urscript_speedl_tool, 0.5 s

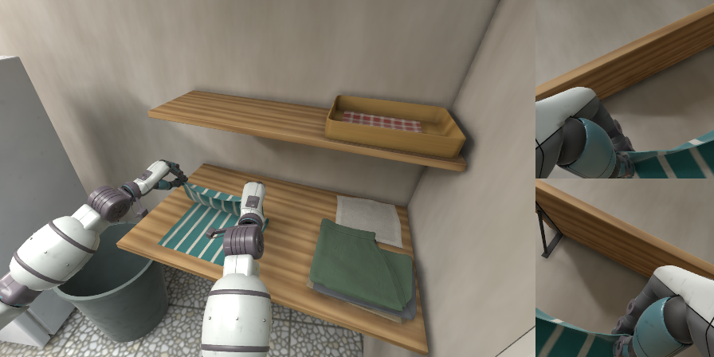R -30 543 663, 8 65 75, 18 -75 63, 0, tips 22 47 154, 32 62 155, 6 61 155. L -307 542 761, 43 64 64, -26 76 -60, 0, tips 20 -49 154, 30 -64 155, 6 -63 154. Base. Camera 1504, 1 57 82, 100 -2 0

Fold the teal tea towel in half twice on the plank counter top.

speedl(in_tool([0.006, -0.101, -0.006, -0.02, 0.00, 0.00]), a=5) # right
rq_move(255) # right
set_thumb([0.000, 0.000, 0.000]) # right
set_index([0.000, 0.000, 0.000]) # right
set_middle([0.000, 0.000, 0.000]) # right
speedl(in_tool([0.006, 0.100, -0.005, 0.02, 0.00, 0.00]), a=5) # left
rq_move(254) # left
set_thumb([0.000, 0.000, 0.000]) # left
set_index([0.000, 0.000, 0.000]) # left
set_middle([0.000, 0.000, 0.000]) # left
set_base([0.000, 0.000, 0.000])
